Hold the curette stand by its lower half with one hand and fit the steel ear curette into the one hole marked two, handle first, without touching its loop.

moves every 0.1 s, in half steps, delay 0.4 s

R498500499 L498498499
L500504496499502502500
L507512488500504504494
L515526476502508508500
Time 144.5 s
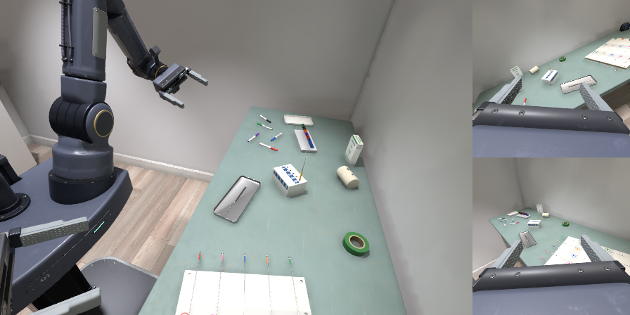C536 R457575293582519554555498417110e369497259 L470574434584524450445537425110e416497417

L522540462505514515494
L529554450508518521500
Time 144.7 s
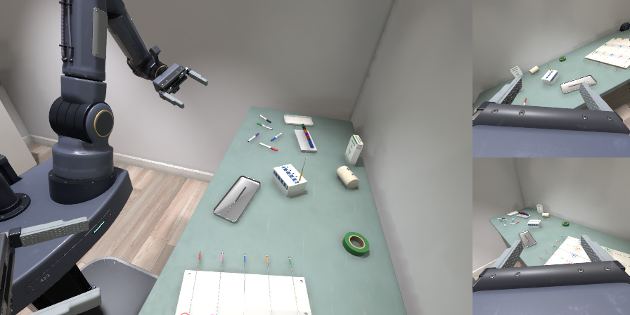C536 R457575293582519554555498417110e369497259 L470574434583524450445537425110e416497417

L529560442511522524493
L527562441516524524500
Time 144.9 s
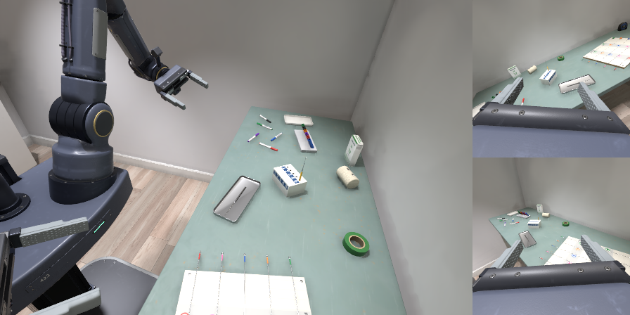C536 R457575293582519554555498417110e369497259 L471576432582526449443536426104e416498417

L523558444517522525494
L519554446519522523500
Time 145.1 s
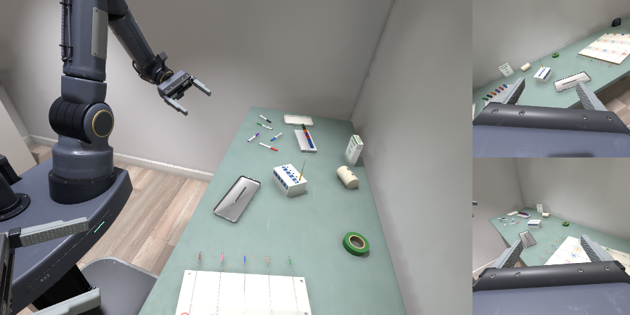C536 R457575293582519554555498417110e369497259 L474581427577532445436534431098e417498418

L515550450520522522494
L512548454522522521500
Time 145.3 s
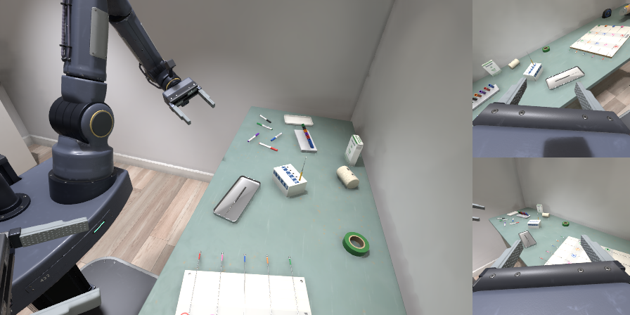C536 R457575293582519554555498417110e369497259 L477588421569541440428531438091e418498418

L510544457523520519494
L509542459523520519500
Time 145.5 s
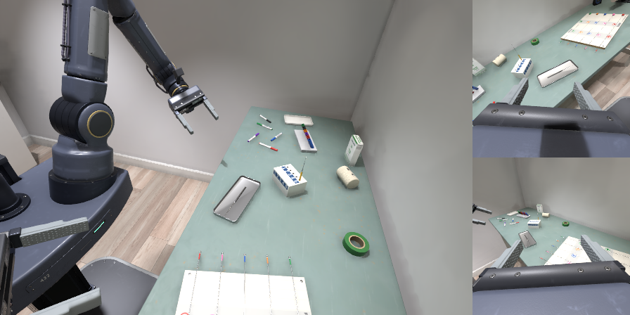C536 R457575293582519554555498417110e369497259 L480594415559551438420528447085e418499419

L507540462524522518493
L507538466525522516500
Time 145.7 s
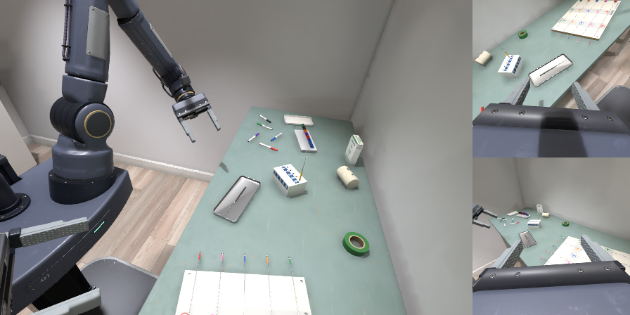C536 R457575293582519554555498417110e369497259 L482600410550560437414525456079e419499419

L507536469525520516494
L508536472528520515500
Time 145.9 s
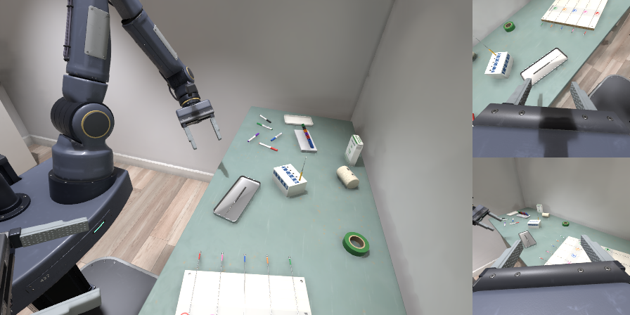C536 R457575293582519554555498417110e369497259 L483605405540568439409522465073e421499420

L509532475528520512494
L509530478528522512500
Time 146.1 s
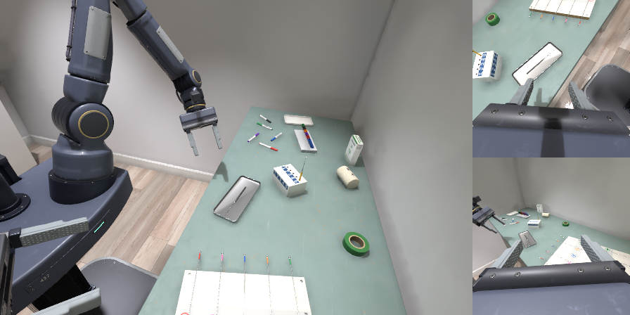C536 R457575293582519554555498417110e369497259 L484610401531576443405519475066e423500421

L510528480529522511493
L513526482530520509500
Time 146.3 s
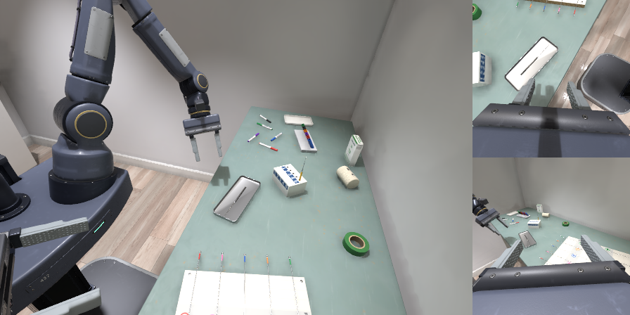C536 R457575293582519554555498417110e369497259 L485614398522583449403516484060e425501421

L514526481531520507494
L518524483531520507500
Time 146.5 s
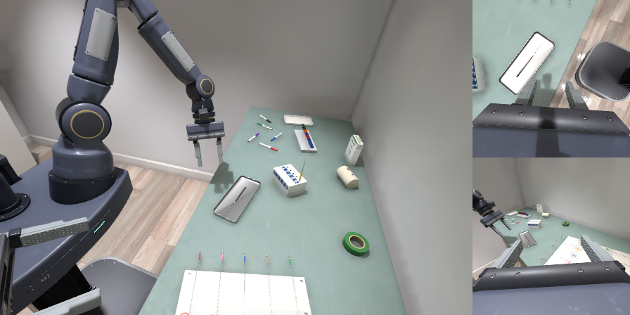C536 R457575293582519554555498417110e369497259 L486617395514589456401512493054e429502422

L520520487530520505494
L522516488531522503500
